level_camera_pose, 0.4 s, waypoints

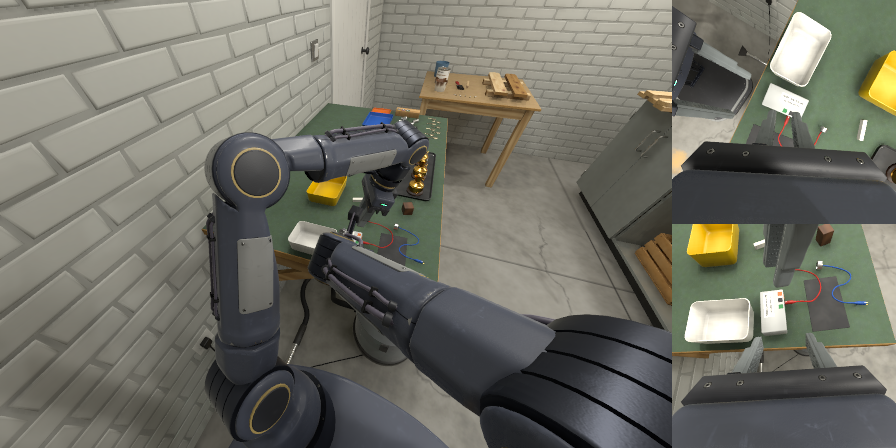R 38 486 371, 19 76 62, 96 1 -29, 61. L 65 444 456, -32 95 3, -6 -5 100, 22. Camera 1464, 0 72 70, 100 0 0
R509622343519576562596501471061 L516611364468595503494495600022

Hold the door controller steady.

R506633350519568570596500473061 L528630368461591511527500596022
